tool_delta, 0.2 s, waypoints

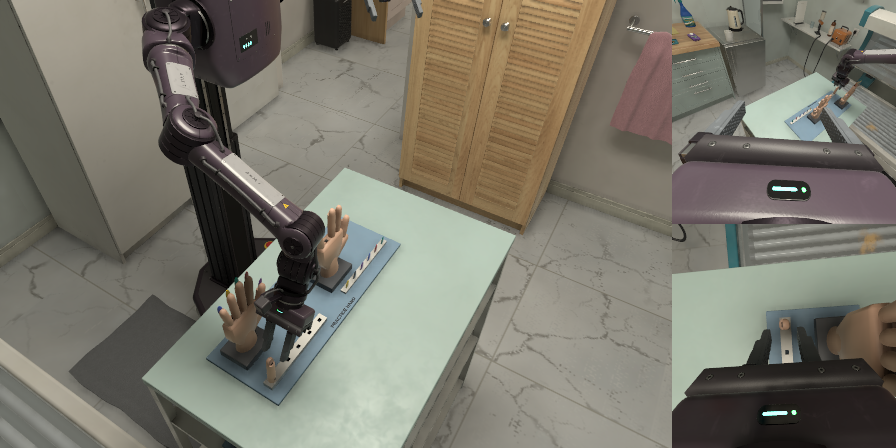R -130 995 604, -25 89 -39, -85 0 53, 37. L 150 588 1315, 22 41 -89, -96 -5 -26, 110. Base. Camera 1107, 0 71 70, 100 0 0

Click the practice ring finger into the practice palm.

R500501501500501501500 L500500499 B500500500
